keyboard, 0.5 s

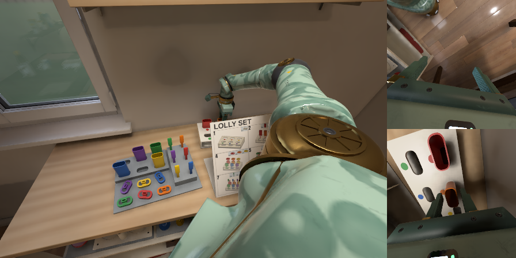R 152 525 634, 0 100 0, -11 0 99, 42. L -470 617 -275, 0 100 0, -58 0 -81, 110. Base. Head -54 43. Camera 1415, 0 68 73, 100 0 0

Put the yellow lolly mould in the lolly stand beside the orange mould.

R> a45 r46 s35 q1
